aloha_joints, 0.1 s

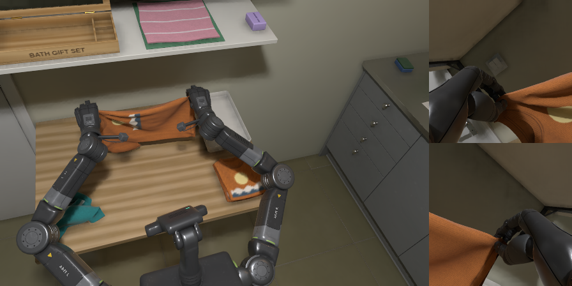R joints 128 35 -78 83 -144 59 -122, 770 -176 304, 74 0 -67, 67 0 74, 0, tips 16 47 121, 22 60 126, 5 58 125, -13 53 122, -28 55 109. L joints 128 37 -78 83 37 -57 56, 771 193 303, 74 0 -67, -67 0 -74, 0, tips 16 -45 122, 20 -59 125, 4 -59 125, -13 -53 122, -27 -56 109. Torso joints 86. Base. Camera -179 124 1244, 58 -26 -77, -31 -95 9
[2.239, 0.648, -1.361, 1.445, 0.651, -0.996, 0.984, 0.00, 0.016, -0.045, 0.122, 0.020, -0.059, 0.125, 0.004, -0.059, 0.125, -0.013, -0.053, 0.122, -0.027, -0.056, 0.109, 2.238, 0.613, -1.357, 1.445, -2.515, 1.024, -2.132, 0.00, 0.016, 0.047, 0.121, 0.022, 0.060, 0.126, 0.005, 0.058, 0.125, -0.013, 0.053, 0.122, -0.028, 0.055, 0.109, 0.086, 0.000, 0.000, 0.000]

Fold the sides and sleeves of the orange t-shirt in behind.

[2.230, 0.686, -1.356, 1.532, 0.681, -1.056, 0.994, 0.00, 0.019, -0.067, 0.111, 0.020, -0.043, 0.119, 0.004, -0.051, 0.122, -0.013, -0.053, 0.122, -0.027, -0.056, 0.109, 2.236, 0.651, -1.358, 1.530, -2.475, 1.088, -2.125, 0.00, 0.019, 0.067, 0.110, 0.021, 0.043, 0.119, 0.005, 0.050, 0.121, -0.013, 0.053, 0.122, -0.028, 0.055, 0.109, 0.086, 0.000, 0.000, 0.000]
